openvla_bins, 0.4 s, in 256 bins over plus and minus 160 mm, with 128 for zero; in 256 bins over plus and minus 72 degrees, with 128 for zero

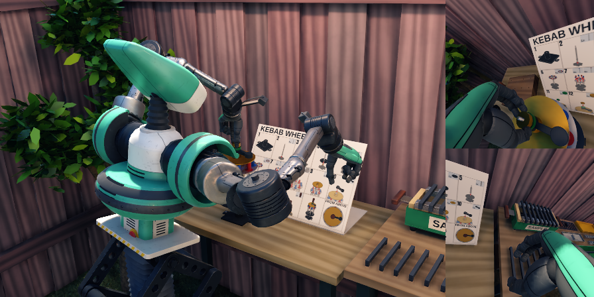R 333 85 1376, -3 87 50, 92 -17 34, 34, tips 15 22 124, 24 71 126, 6 71 126, -10 40 66, -22 39 59. L 47 -23 1699, 4 93 36, 7 35 -93, 22, tips 15 -25 125, 24 -63 126, 6 -62 125, -10 -40 66, -21 -39 59. Base. Camera 888, -5 -93 -36

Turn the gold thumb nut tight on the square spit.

128 128 128 128 128 128 89 128 128 128 128 128 128 128 128 128 128 128 128 128 128 128 128 128 127 132 202 156 15 128 121 126 127 131 127 128 132 127 128 128 124 128 128 126 128 128 128
